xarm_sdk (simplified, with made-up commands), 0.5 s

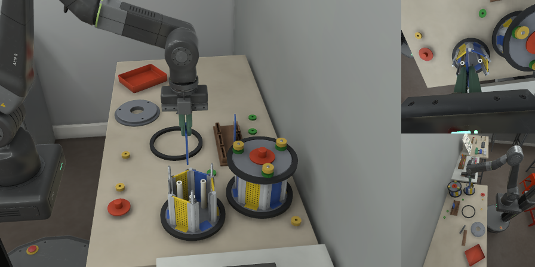R 562 -98 261, 0 1 -100, 100 -5 0, 3. Base. Camera 545 -994 903, 5 81 -59, 100 -7 -2
arm.set_servo_cartesian([561.9, -98.3, 261.1, 180.0, -0.4, 86.9])
arm.set_gripper_position(24)
base.move(0.0, 0.0, 0.0)

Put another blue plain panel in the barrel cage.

arm.set_servo_cartesian([532.7, -153.2, 271.6, 179.8, -0.2, 89.3])
arm.set_gripper_position(1)
base.move(0.0, -0.1, 0.0)
